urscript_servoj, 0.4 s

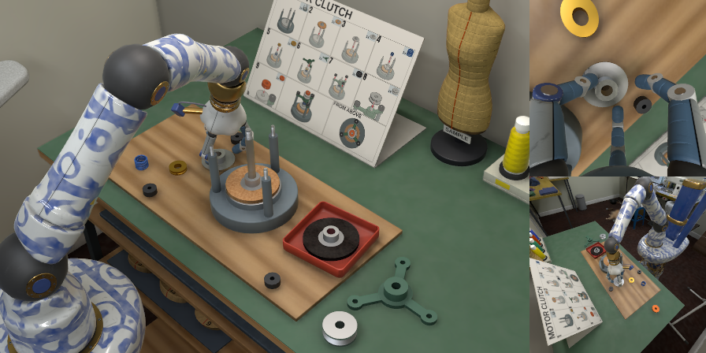R joints 14 38 31 94 -3 46 -4, 565 144 837, 5 30 -95, 96 26 14, 54, tips 0 -38 147, 29 17 146, -29 17 146. Torso joints 427. Base. Camera -227 -881 1872, 50 56 -66, 71 -70 -5
servoj([0.2428, 0.6546, 0.5397, 1.6364, -0.0471, 0.8111, -0.0731])
rq_move(157)
set_thumb([0.000, -0.038, 0.147])
set_index([0.029, 0.017, 0.146])
set_middle([-0.029, 0.017, 0.146])
set_torso([0.427])
set_base([0.000, 0.000, 0.0000])

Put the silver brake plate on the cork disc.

rq_move(173)
set_index([0.023, 0.013, 0.146])
set_middle([-0.023, 0.013, 0.146])
set_base([0.000, 0.000, -0.0001])
